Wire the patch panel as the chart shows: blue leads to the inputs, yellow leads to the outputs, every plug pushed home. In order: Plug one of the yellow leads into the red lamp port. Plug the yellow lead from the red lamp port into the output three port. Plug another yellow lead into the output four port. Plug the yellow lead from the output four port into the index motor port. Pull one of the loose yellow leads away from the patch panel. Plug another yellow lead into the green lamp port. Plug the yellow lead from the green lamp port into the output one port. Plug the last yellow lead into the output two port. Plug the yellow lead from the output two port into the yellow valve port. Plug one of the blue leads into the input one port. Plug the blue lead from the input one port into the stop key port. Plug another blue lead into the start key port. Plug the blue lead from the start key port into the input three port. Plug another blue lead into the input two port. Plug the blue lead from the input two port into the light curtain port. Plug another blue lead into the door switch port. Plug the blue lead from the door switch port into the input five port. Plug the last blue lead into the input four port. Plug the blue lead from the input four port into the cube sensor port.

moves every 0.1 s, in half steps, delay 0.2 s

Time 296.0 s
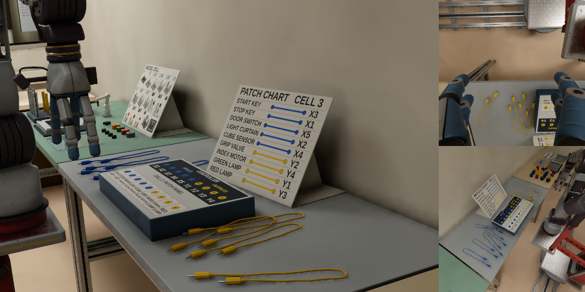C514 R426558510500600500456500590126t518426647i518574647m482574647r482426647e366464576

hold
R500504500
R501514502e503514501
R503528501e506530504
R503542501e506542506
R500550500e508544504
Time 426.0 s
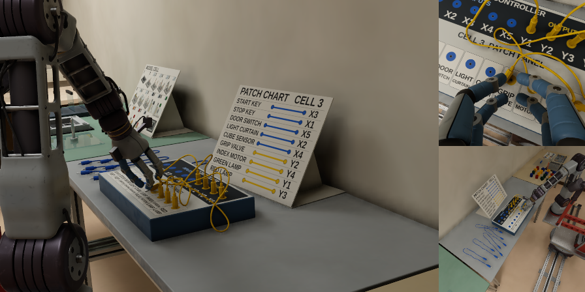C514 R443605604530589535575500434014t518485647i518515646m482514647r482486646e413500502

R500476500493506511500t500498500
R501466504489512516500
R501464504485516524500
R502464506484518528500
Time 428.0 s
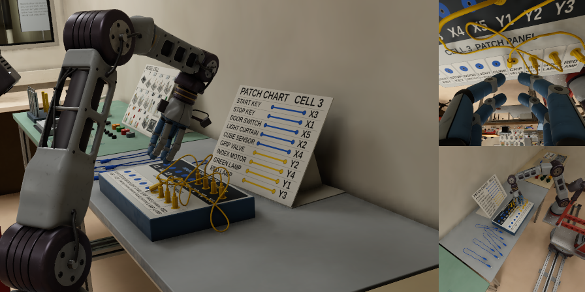C514 R451591610451586487526501404018t518483647i518517646m482517647r482483646e437513537

R501536502493506511500
R500524500
hold
hold
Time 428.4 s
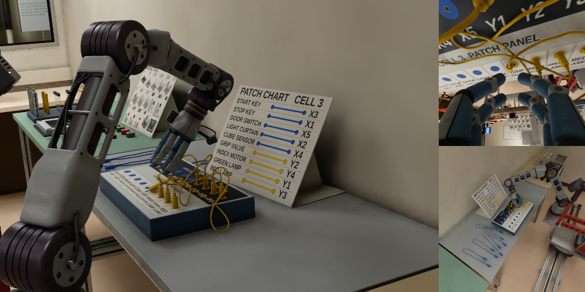C514 R451598611440579485520496402018t518483647i518517646m482517647r482483646e443519543

hold
R493510498502500499500
R484522497506498498500
R479528494506498498500
R482526495506500498500
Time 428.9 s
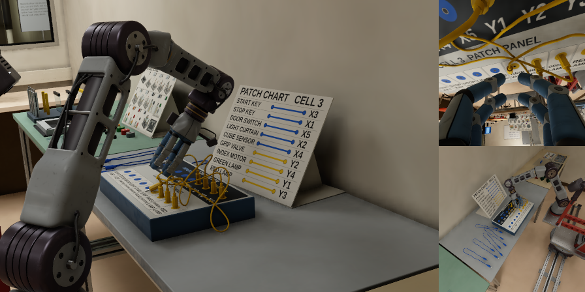C514 R450600611440579485520497402018t518483647i518517646m482517647r482483646e442519543

R484524497504500501500
R484520497504498499500
R487518498504498499500
R491512499
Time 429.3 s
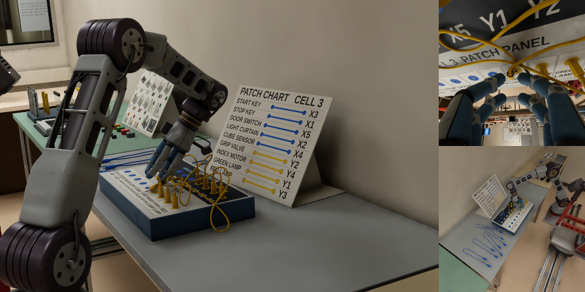C514 R447605610441580488520500402018t518483647i518517646m482517647r482483646e441518542

R495508497
hold
R500500500
hold
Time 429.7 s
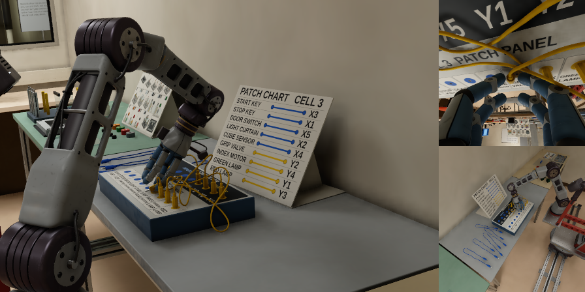C514 R445607610442580489521502402018t518483647i518517646m482517647r482483646e440517542

Rt500502500i500499500m500498500r500501500
Rt500505500i500495500m500495500r500505500
R503500501t500505500
Rt500505500i500495500m500495500r500505500
Rt500501500i500499500m500495500r500505500
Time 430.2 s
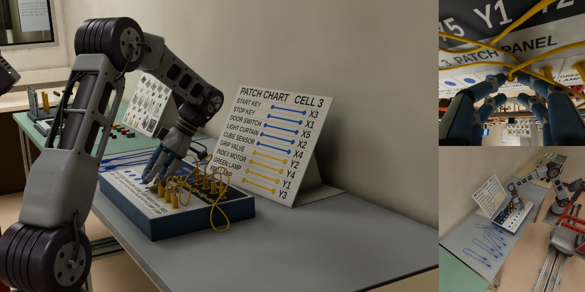C514 R445607610442580489521502402015t518485647i518516647m482515647r482484647e440517542

Rm500495500r500505500
Ri500500499m500495500r500505500
Rm500495500r500505500
Rm500495500r500505500
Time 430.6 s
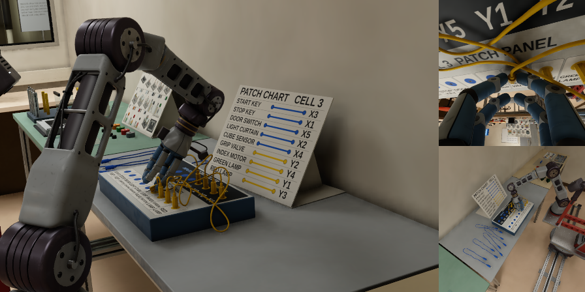C514 R445607610442580489521502402011t518487647i518514647m482509647r482490647e441517542

Rm500494500r500506500
Rm500493499r500507499
Rt500506498i500494498m500492496r500508496
Rt500510496i500488495m500486492r500514492
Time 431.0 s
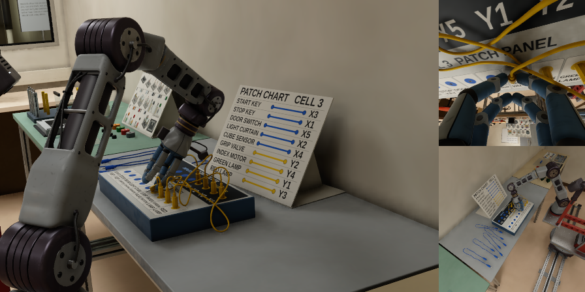C514 R445607610442580489521502402012t518487647i518515646m482506648r482493648e441517542

Rt500512495i500484494m500482490r500518490
hold
hold
R500492500503498497500
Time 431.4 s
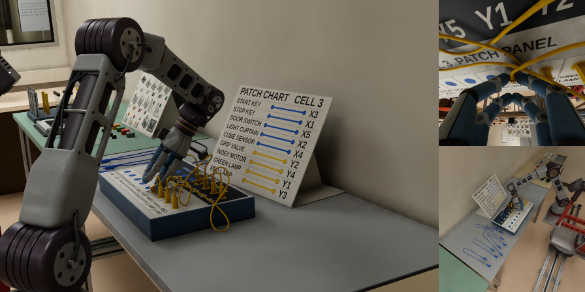C514 R445607610442580489521502402008t518490646i518513646m482505647r482495647e441517542

R499484498504496494500
R497476499507494489500
R497474497510490484500
R495466497513486477500
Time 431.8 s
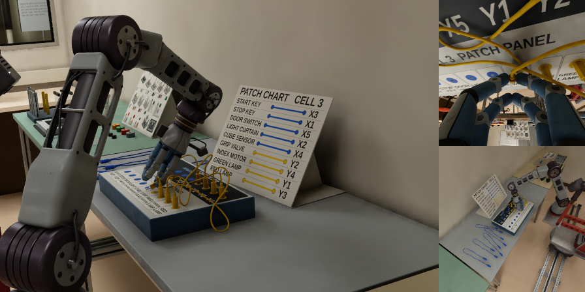C514 R445605610444582489523503403008t518490646i518513646m482505647r482495647e439516541

R494462496516484472500
R494460496518484471500
R496460495518484471500
R497460497518484471500
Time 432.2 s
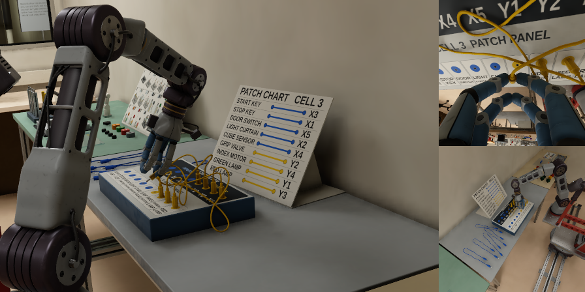C514 R445599609460591494533508406008t518490646i518513646m482505647r482495647e433511534

R496460495518484471500
R496462495518484471500
R496462495518484471500
R496462495518484471500
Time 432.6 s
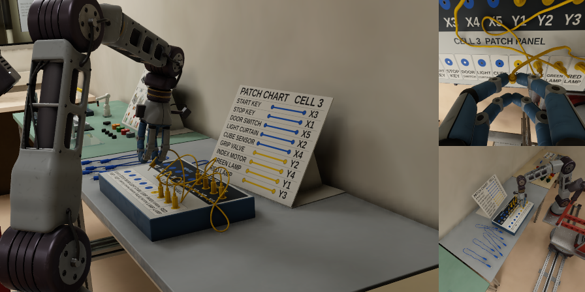C514 R445591608479598503546512412008t518490646i518513646m482505647r482495647e425505523

R498464494516482472500
R501478496516482472500
R501498496518484473500
R501520496518484473500
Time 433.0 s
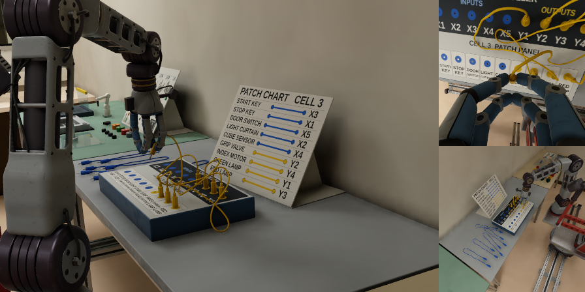C514 R445583608499599513559512420008t518490646i518513646m482505647r482495647e419502512

R501538496518484471500
R499548496518484471500
R499548496518484471500
R501548496518484471500
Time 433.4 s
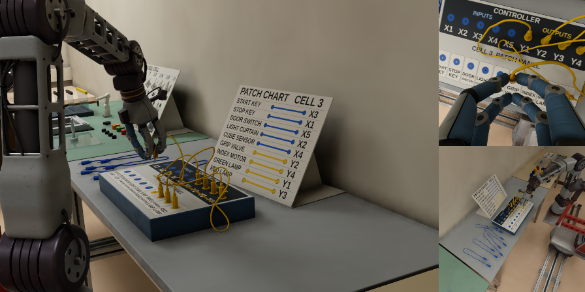C514 R446589607516595527569509428008t518490646i518513646m482505647r482495647e415500504

R501548496518484473500
R499540496514486479500
R497532499511490484500
R498526501505494490500
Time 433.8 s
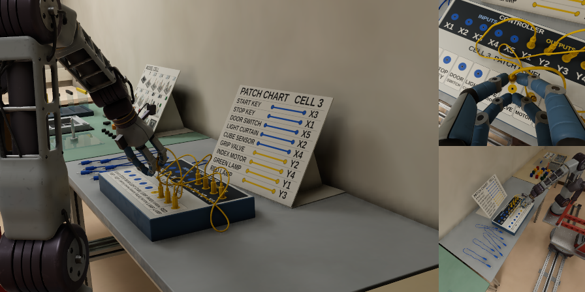C514 R446598607530586541578503438008t518490646i518513646m482505647r482495647e413500499

R499522498
R499514498500500500500
hold
R500500500
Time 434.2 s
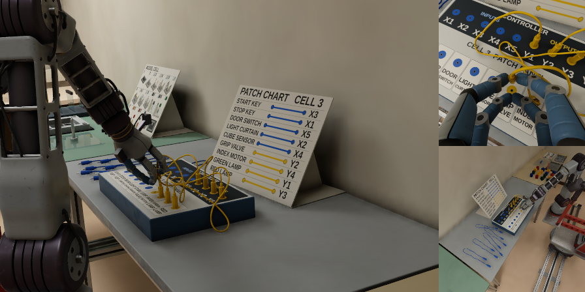C514 R446603607534583545580500440008t518490646i518513646m482505647r482495647e413500500

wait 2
R494502496
R490506489
R487506485
R487506487501500502500
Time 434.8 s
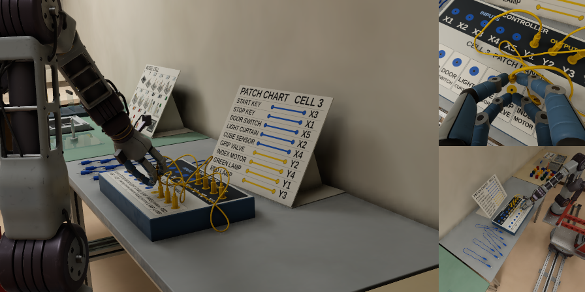C514 R446604606534583545580500440008t518490646i518513646m482505647r482495647e413500500

R491508492
R497512497
R500514500
R500512500
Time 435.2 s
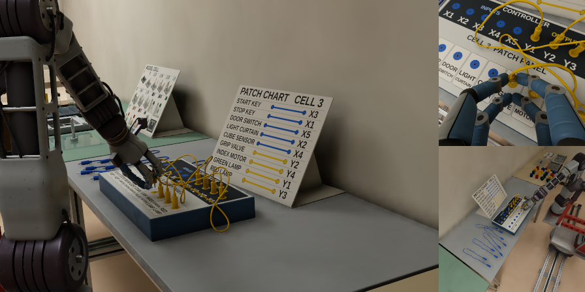C514 R443605604533583545580501440008t518490646i518513646m482505647r482495647e412499498

R500512500
R500510500
R500508500
R500506500
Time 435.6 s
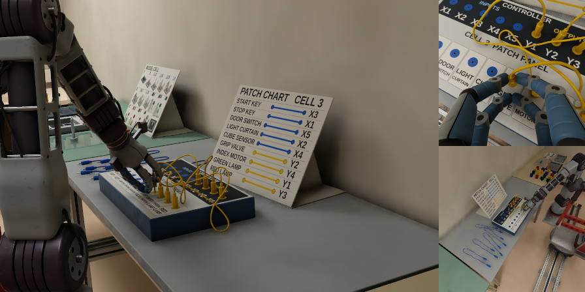C514 R443608604533583545580501440008t518490646i518513646m482505647r482495647e413500500

R500506500
hold
hold
R500506500
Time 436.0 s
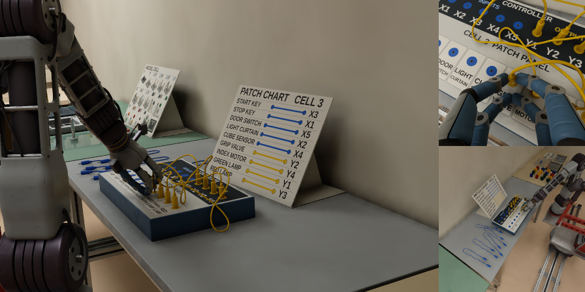C514 R443608604533583545580500440008t518490646i518513646m482505647r482495647e413500501

hold
R502508499
R502508499
hold
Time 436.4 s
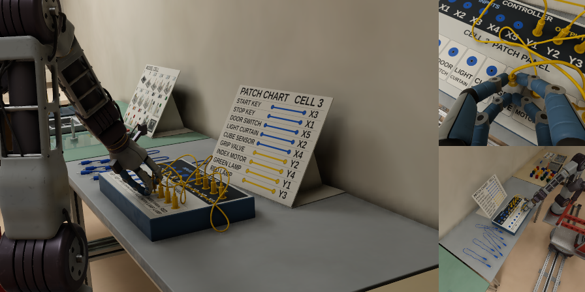C514 R443609604533583545580501440008t518490646i518513646m482505647r482495647e413500501

hold
R504502499497500503500t500510496i500487495m500485493r500515493
R504498499493500504500t500504498i500492497m500495496r500505496
R504494499490500508500t500498500i500499500m500505499r500495499
R502490499490500508500t500496500i500502500m500509499r500491499
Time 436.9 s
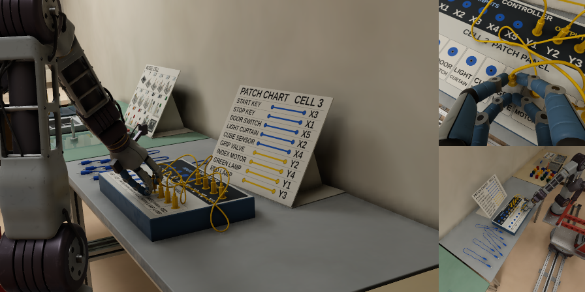C514 R443609604532584544580501440008t519490647i518513646m482505647r482494647e413500501

R504484501492500507500m500508500r500492500
R503480501491500505500t500498500
R502484499t500499500
hold
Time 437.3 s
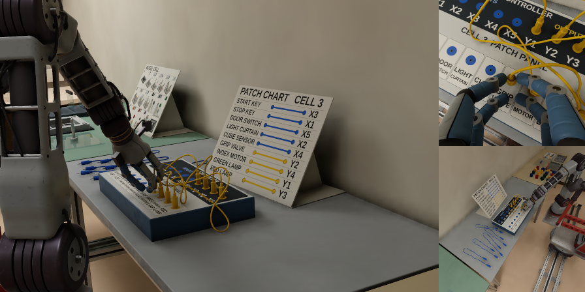C514 R444606603528588538580500440013t519485647i518515646m482513646r482487646e413500501

Rt500501500
hold
Rt500502500i500499500m500499500r500501500
R501500502t500505500i500496500m500495500r500504500
R503500501t500505500
R504500501t500505500i500496500m500495500r500505500
Rt500505500i500496500m500495500r500505500
